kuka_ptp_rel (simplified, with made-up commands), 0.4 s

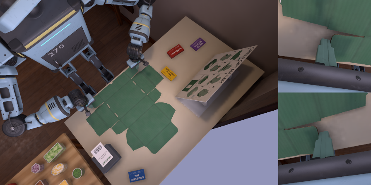R joints 75 39 -90 118 57 -83 83, 345 -140 18, 0 2 -100, -3 -100 -2, 0. L joints 70 59 -84 120 60 -75 62, 353 263 18, 0 -4 -100, -2 -100 4, 0. Torso joints 469. Base. Camera 808 -20 1049, -28 16 -95, 68 73 -9

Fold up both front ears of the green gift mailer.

R: PTP_REL {A1 0.66, A2 -0.03, A3 4.81, A4 3.37, A5 4.17, A6 3.28, A7 0.68}
L: PTP_REL {A1 2.72, A2 1.15, A3 2.39, A4 3.56, A5 8.04, A6 3.66, A7 -0.03}
